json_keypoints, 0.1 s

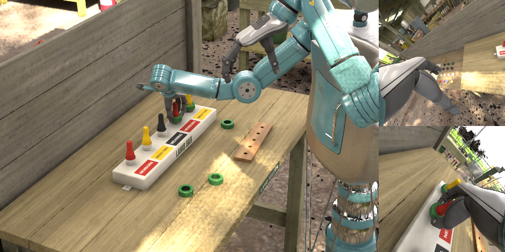R 491 -438 73, 0 0 -100, -69 -72 0, 41, tips 15 18 124, 24 74 125, 6 74 125. L 458 250 530, 0 0 -100, -100 0 0, 96, tips 15 12 123, 21 -106 124, 4 -106 125. Base. Camera 885 1429 1087, -20 -85 -48, -97 24 -2
{"right": {"points": [491.4, -437.5, 193.2, 512.3, -415.9, 73.2, 470.4, -459.6, 73.3], "thumb": [15.3, 18.3, 124.2], "index": [23.9, 73.6, 125.2], "middle": [6.2, 74.2, 125.2]}, "left": {"points": [458.3, 250.7, 649.9, 400.5, 250.3, 529.8, 516.5, 250.3, 530.0], "thumb": [15.2, 12.0, 123.1], "index": [21.2, -105.7, 124.2], "middle": [4.1, -106.2, 125.3]}, "base": [0.0, 0.0, 0.000]}

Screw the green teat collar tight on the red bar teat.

{"right": {"points": [491.3, -436.9, 193.2, 511.5, -413.5, 73.1, 470.9, -460.8, 73.3], "thumb": [15.4, 16.7, 124.2], "index": [23.9, 74.6, 125.2], "middle": [6.2, 75.2, 125.2]}, "left": {"points": [458.2, 250.8, 649.8, 400.4, 250.4, 529.7, 516.4, 250.4, 529.9]}}
